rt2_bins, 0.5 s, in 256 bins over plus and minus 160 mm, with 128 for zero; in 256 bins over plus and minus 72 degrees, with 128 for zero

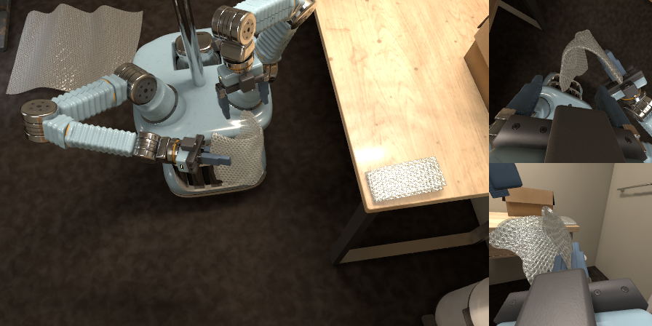R 467 71 883, 34 93 13, 90 -36 25, 9. L 375 134 976, 28 3 -96, 30 -95 5, 92. Camera 950 89 1930, -40 2 -91, 14 99 -4

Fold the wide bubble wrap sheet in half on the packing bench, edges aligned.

0 128 128 128 128 128 128 240 152 125 138 124 128 141 5
